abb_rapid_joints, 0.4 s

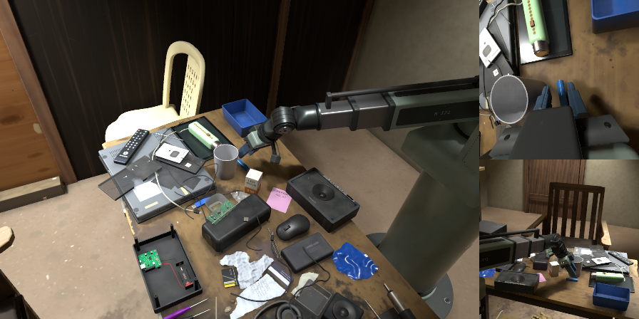R joints -67 82 77 74 -22 -57 66, 402 653 724, 46 28 -85, 20 -96 -21, 34. Camera -369 1113 1514, 64 -36 -68, -45 -89 5
MoveAbsJ [-66.9,81.9,76.6,74.3,-21.7,-56.7,66.3], vmax, fine, tool0;
g_MoveTo 34.0;

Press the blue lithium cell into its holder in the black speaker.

MoveAbsJ [-67.1,80.3,79.2,76.9,-22.3,-55.3,67.3], vmax, fine, tool0;
g_MoveTo 27.0;
